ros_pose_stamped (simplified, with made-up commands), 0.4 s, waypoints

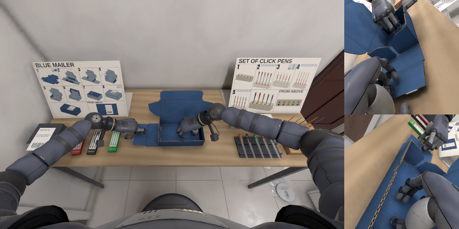R 459 -77 17, 6 0 -100, 1 100 0, 31, tips 15 21 124, 23 67 125, 6 68 125, -10 41 60, -21 40 54. L 462 183 3, 5 -22 -98, -19 96 -22, 29, tips 16 -17 107, 16 -78 108, 6 -44 74, -10 -40 66, -22 -39 60. Base. Head 0 54. Camera 117 0 672, 59 0 -81, 0 -100 0
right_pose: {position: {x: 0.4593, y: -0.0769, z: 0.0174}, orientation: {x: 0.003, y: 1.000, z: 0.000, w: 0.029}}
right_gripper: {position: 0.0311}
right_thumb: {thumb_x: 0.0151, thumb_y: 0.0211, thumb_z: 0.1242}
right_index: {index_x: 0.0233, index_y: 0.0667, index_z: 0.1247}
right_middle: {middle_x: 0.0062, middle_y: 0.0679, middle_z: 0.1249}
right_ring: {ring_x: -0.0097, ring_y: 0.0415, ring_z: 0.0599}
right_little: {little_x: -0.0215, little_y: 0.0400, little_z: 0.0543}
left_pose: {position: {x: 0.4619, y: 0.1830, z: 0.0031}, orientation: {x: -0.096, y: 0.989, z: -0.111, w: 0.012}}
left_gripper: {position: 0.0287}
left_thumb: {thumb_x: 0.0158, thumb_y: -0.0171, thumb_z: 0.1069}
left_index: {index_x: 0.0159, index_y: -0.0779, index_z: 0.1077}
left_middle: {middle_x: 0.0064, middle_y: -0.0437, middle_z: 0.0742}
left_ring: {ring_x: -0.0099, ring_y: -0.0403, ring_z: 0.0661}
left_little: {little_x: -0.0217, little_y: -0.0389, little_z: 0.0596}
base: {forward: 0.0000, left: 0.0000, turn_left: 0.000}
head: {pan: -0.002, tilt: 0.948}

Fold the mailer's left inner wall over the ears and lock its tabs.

right_pose: {position: {x: 0.4579, y: -0.0807, z: -0.0031}, orientation: {x: 0.001, y: 1.000, z: 0.001, w: 0.025}}
right_gripper: {position: 0.0162}
right_thumb: {thumb_x: 0.0150, thumb_y: 0.0266, thumb_z: 0.1240}
right_index: {index_x: 0.0232, index_y: 0.0668, index_z: 0.1252}
right_middle: {middle_x: 0.0061, middle_y: 0.0680, middle_z: 0.1248}
right_ring: {ring_x: -0.0098, ring_y: 0.0410, ring_z: 0.0611}
right_little: {little_x: -0.0215, little_y: 0.0402, little_z: 0.0559}
left_pose: {position: {x: 0.4669, y: 0.1718, z: 0.0005}, orientation: {x: -0.096, y: 0.990, z: -0.106, w: 0.008}}
left_gripper: {position: 0.0304}
left_thumb: {thumb_x: 0.0160, thumb_y: -0.0156, thumb_z: 0.1070}
left_index: {index_x: 0.0158, index_y: -0.0779, index_z: 0.1077}
left_middle: {middle_x: 0.0065, middle_y: -0.0438, middle_z: 0.0743}
left_ring: {ring_x: -0.0099, ring_y: -0.0405, ring_z: 0.0662}
left_little: {little_x: -0.0215, little_y: -0.0389, little_z: 0.0596}
